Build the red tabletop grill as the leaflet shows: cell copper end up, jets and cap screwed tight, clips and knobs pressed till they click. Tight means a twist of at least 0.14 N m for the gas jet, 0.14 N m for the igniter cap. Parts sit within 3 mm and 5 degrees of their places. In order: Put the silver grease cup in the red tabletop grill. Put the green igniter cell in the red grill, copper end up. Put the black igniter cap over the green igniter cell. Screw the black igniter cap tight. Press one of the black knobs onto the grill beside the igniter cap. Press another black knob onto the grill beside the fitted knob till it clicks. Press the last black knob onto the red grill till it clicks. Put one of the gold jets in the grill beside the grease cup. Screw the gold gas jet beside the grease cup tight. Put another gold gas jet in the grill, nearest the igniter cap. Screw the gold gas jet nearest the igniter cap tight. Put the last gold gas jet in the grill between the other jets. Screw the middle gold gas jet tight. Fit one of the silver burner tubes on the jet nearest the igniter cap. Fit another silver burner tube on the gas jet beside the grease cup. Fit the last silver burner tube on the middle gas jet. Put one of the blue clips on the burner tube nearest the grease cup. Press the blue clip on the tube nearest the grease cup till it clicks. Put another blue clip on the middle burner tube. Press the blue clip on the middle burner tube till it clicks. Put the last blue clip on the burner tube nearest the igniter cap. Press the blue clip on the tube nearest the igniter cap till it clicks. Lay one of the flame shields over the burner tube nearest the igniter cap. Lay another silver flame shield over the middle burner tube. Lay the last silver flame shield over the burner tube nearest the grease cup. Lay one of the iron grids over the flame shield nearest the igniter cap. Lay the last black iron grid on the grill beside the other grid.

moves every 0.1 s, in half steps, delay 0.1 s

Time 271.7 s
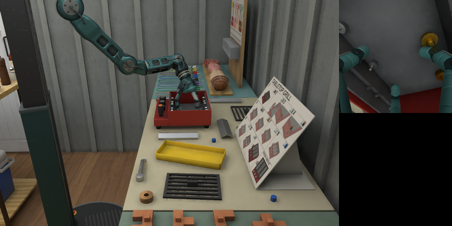C523 R525640605514599500453507588097t500441652i546527652m449529653e448579593

R496506476i507504501
R490506476i508505500
R484506478i509505500
R480506482i511507500
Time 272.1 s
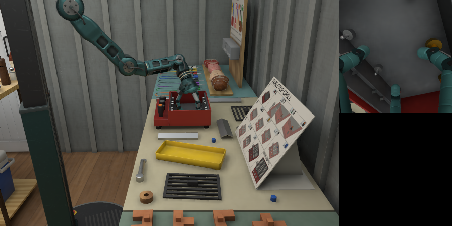C523 R525640601514599500453507588096t500441652i544526653m449529653e448579592

R480506486i513507499
R496496484i515509499
R512486484i517510499
R524476498i514508498
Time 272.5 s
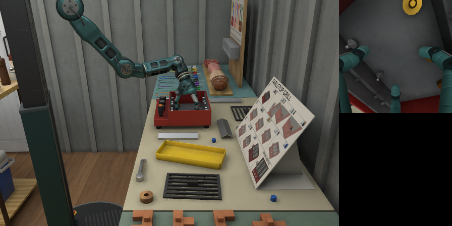C523 R524640597513599500452507588102t500441652i552530653m449529653e446582589

R528476514i499499500
R522486528i493496500
R514494532
R506500522i495497500
